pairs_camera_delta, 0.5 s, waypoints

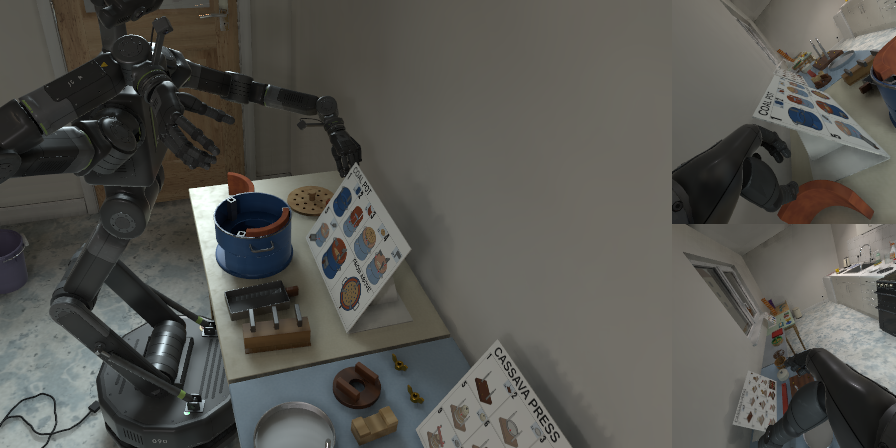R -202 -155 1048, 86 45 24, -10 61 -79, 96, tips 15 -12 123, 21 106 124, 4 106 125, -13 107 122, -28 104 102. L 30 -153 1888, 14 93 35, -42 -27 87, 35, tips 15 -22 124, 23 -72 125, 6 -72 125, -10 -40 66, -22 -39 60. Base. Camera 1194, 5 -80 -60

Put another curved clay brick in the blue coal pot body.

R: position x=+0 y=+1 z=+0 rotation rx=+0.1 ry=+0.0 rz=+0.0 thumb thumb_x=+0 thumb_y=+0 thumb_z=+0 | L: position x=+23 y=+67 z=+31 rotation rx=+1.1 ry=+11.1 rz=-2.6 grip=-1 thumb thumb_x=+0 thumb_y=+0 thumb_z=+0 index index_x=+0 index_y=+0 index_z=+0 middle middle_x=+0 middle_y=+0 middle_z=+0 ring ring_x=+0 ring_y=+0 ring_z=+0 little little_x=+0 little_y=+0 little_z=+0 | base forward=+0 left=+0 turn_left=+0.0
